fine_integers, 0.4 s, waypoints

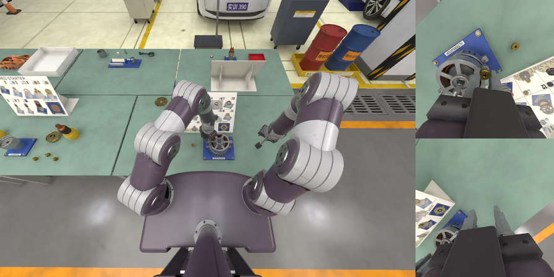R 395 -328 220, 37 -15 -92, -58 -81 -10, 41. L 417 -1 137, 0 1 -100, 66 75 0, 23. Base. Head 0 62. Camera 7 -2 921, 47 0 -88, 0 -100 0
39520,-32822,22034,28933,-9561,6370,4073,41750,-145,13715,-11128,-29352,-81,2346,0,0,0,14,10809

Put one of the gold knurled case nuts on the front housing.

39468,-32822,22053,28934,-9563,6370,4073,41714,-170,12936,-16920,-26438,15,19,-19,4,-1,2,10810
